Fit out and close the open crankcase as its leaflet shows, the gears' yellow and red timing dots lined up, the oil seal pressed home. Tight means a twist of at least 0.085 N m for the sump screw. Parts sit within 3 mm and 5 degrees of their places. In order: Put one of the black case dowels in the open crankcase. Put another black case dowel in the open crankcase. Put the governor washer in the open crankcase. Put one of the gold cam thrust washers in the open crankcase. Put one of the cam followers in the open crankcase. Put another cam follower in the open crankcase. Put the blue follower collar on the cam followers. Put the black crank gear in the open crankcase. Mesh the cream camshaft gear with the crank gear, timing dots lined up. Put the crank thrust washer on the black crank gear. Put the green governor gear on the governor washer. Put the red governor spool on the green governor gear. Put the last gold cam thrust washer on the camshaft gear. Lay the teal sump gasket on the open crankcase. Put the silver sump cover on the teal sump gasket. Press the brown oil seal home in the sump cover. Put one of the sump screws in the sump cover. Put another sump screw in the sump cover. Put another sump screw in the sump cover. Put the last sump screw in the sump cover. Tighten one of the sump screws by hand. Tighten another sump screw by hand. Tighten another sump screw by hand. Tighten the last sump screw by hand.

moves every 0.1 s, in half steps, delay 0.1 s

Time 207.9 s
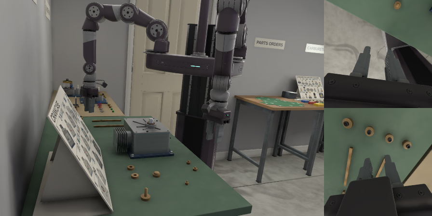C513 R404589581501600500423500564029e414463580 L555584485500600500441500580032e553457477

R448518542
R474518526
R489512512
hold
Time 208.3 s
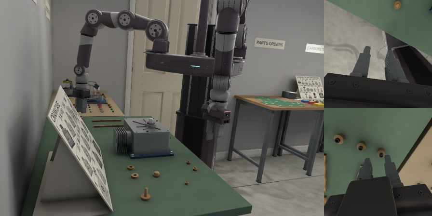C513 R392594590501600500422501563029e412470588 L555584485500600500441500580032e553457477

hold
hold
hold
hold
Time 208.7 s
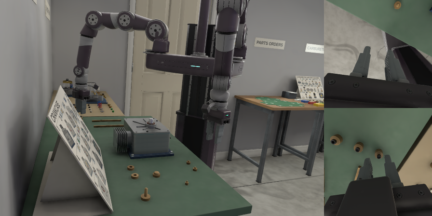C513 R392594591500600500422500563029e412471588 L555584485500600500441500580032e553457477

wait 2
R500510500500500500489
R499520502
R499520502
R502516501
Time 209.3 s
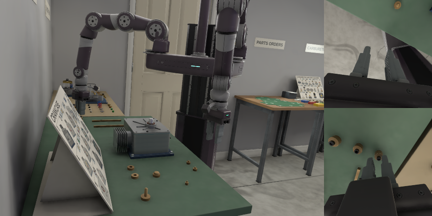C513 R391597591500600500422500563018e412473588 L555584485500600500441500580032e553457477

R502512501
R503510500
R503504500
hold
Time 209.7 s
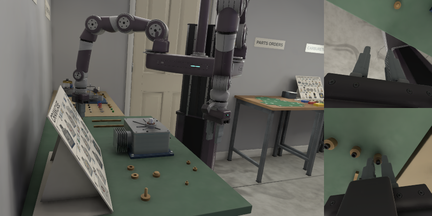C513 R391600591500600500422500563018e412477588 L555584485500600500441500580032e553457477

hold
R502498501500500500483
hold
hold
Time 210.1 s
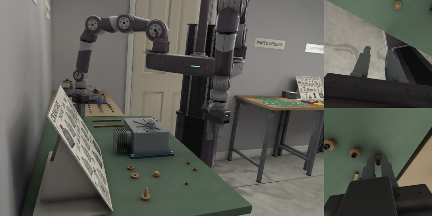C513 R391601591500600500422500563009e412477588 L555584485500600500441500580032e553457477

hold
R503486500
R503466500
R509456491
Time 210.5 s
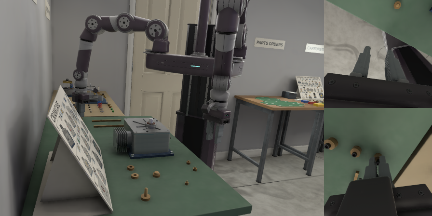C513 R391597591500600500422500563009e412474588 L555584485500600500441500580032e553457477

R521458478500498500500
R536466459500496500500
R555472436500494500500
R565476421500494500500
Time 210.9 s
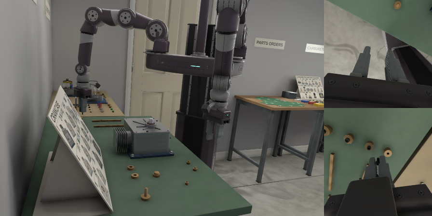C513 R397591584500600500421499561009e413467584 L555584485500600500441500580032e553457477

R572476416500494500500
R573476417501494498500
R573476417501494498500
R570476415498492499500
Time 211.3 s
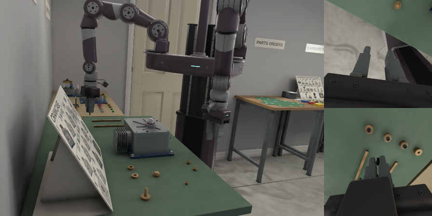C513 R412586566499600501418499558009e415460568 L555584485500600500441500580032e552457477

R570476415498492499500
R570476417498494499500
R570478417498494499500
R572478416498492499500
